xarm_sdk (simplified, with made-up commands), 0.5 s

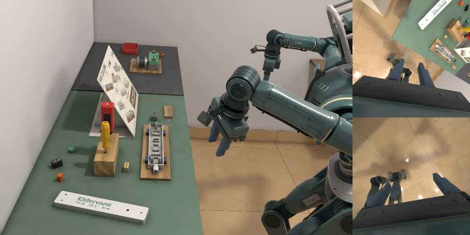R 321 -368 205, 1 0 -100, 0 -100 0, 110. L 376 471 347, 21 -22 -95, 64 -71 30, 37. Base. Camera 259 1270 862, 24 -84 -49, -95 -32 8
right.set_servo_cartesian([321.1, -368.2, 204.6, -179.8, -0.5, 0.0])
right.set_gripper_position(850)
left.set_servo_cartesian([376.3, 470.6, 347.4, 162.7, -0.4, 42.2])
left.set_gripper_position(284)
base.move(0.0, 0.0, 0.0)

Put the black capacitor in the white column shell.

right.set_servo_cartesian([321.3, -368.2, 205.0, -179.9, -0.5, 0.0])
left.set_servo_cartesian([393.2, 529.7, 240.6, 158.9, 12.7, 61.8])
